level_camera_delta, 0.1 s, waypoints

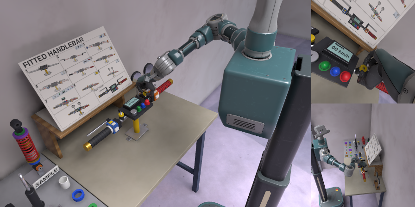R -75 737 1002, -3 100 2, -79 -4 62, 9, tips 18 30 107, 18 63 108, 7 44 66, -10 42 59, -22 40 53. Base. Camera 924, -2 62 78, 100 3 0

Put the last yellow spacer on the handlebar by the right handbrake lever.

R500514500500500500497t500502499i501496498m500500500r500500501l500500500 B500499500
